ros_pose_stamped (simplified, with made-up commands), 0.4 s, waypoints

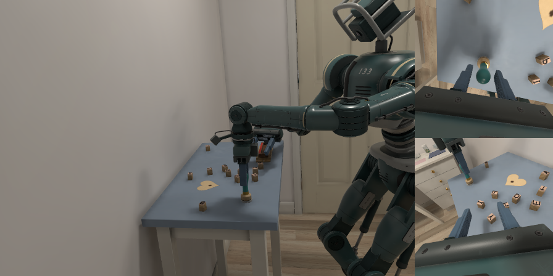R 478 -40 87, 57 68 -45, 77 -64 -1, 55. L 581 175 76, 4 0 -100, -32 -95 -1, 46. Base. Camera 770 1172 503, -8 -96 -27, -99 12 -10
right_pose: {position: {x: 0.4780, y: -0.0397, z: 0.0871}, orientation: {x: -0.774, y: -0.358, z: -0.473, w: 0.224}}
right_gripper: {position: 0.0550}
left_pose: {position: {x: 0.5811, y: 0.1747, z: 0.0757}, orientation: {x: -0.987, y: 0.161, z: -0.017, w: 0.004}}
left_gripper: {position: 0.0458}
base: {forward: 0.0000, left: 0.0000, turn_left: 0.000}

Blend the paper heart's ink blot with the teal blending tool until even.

right_pose: {position: {x: 0.4779, y: -0.0395, z: 0.0871}, orientation: {x: -0.774, y: -0.358, z: -0.473, w: 0.224}}
left_pose: {position: {x: 0.5794, y: 0.1753, z: 0.0494}, orientation: {x: -0.953, y: 0.159, z: -0.255, w: -0.040}}
